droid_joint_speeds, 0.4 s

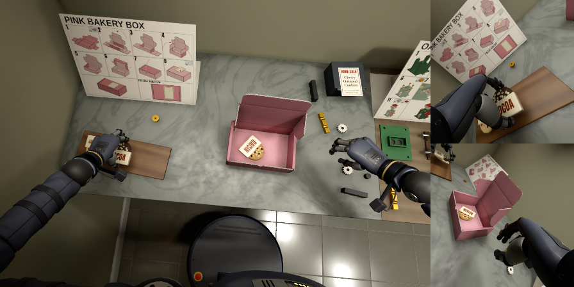R joints 22 72 -41 126 62 -34 5, 454 -209 170, 19 18 -97, 71 66 26, 22, tips 15 28 125, 24 65 125, 6 65 125, -10 40 66, -21 40 59. L joints 32 94 -71 107 57 -17 32, 415 478 83, 0 0 -100, -100 10 0, 76, tips 15 -5 124, 24 -96 127, 6 -95 125, -11 -42 56, -22 -42 51. Torso joints 843. Base. Camera 245 155 947, 26 1 -97, 10 -100 1

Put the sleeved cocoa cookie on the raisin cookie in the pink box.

[0.01, -0.01, 0.00, 0.00, 0.00, -0.02, 0.00, 0.78, 0.000, 0.000, 0.000, 0.000, 0.000, 0.000, 0.000, 0.000, 0.000, 0.000, 0.000, 0.000, 0.000, 0.000, 0.000, 0.09, -0.11, 0.09, 0.46, -0.44, -0.40, 0.36, 0.36, 0.000, 0.000, 0.000, 0.000, 0.000, 0.000, 0.000, 0.000, 0.000, 0.000, 0.000, 0.000, 0.000, 0.000, 0.000, 0.000, 0.000, 0.000, 0.000]
